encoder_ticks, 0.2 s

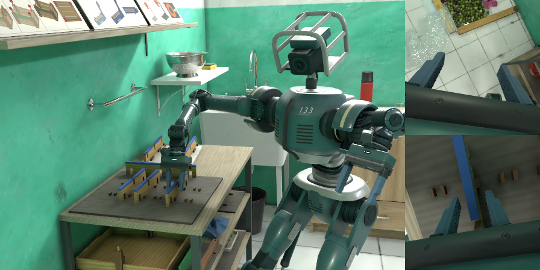R joints 98 78 -112 118 -95 57 3, 422 -309 50, 26 22 -94, 62 -79 -1, 40. L joints 66 117 -52 135 -83 63 24, 339 415 228, 55 -1 -83, -2 -100 1, 84. Torso joints 315. Base. Camera 1273 1058 681, -57 -78 -26, -80 59 -3
3162,2934,779,3392,963,2702,2079,40,2798,3377,1461,3579,1100,2762,2319,84,315,0,0,2048

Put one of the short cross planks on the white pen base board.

3161,2935,780,3391,966,2700,2077,0,2798,3377,1461,3579,1100,2762,2319,84,315,0,0,2048
